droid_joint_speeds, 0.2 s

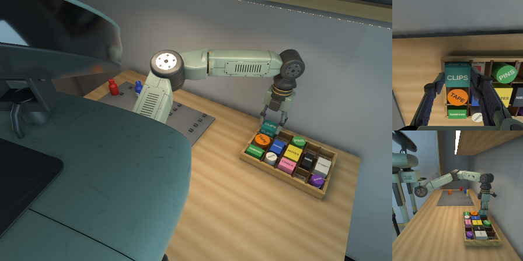R joints -12 110 92 84 70 90 -58, 707 -297 77, 0 0 -100, -24 -97 0, 52. Torso joints 567. Base. Camera 27 -252 677, 66 24 -71, 35 -94 0

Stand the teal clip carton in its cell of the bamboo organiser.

[-0.01, -0.06, 0.05, 0.06, 0.05, -0.08, -0.03, 0.64, 0.000, 0.000, 0.000, 0.00]
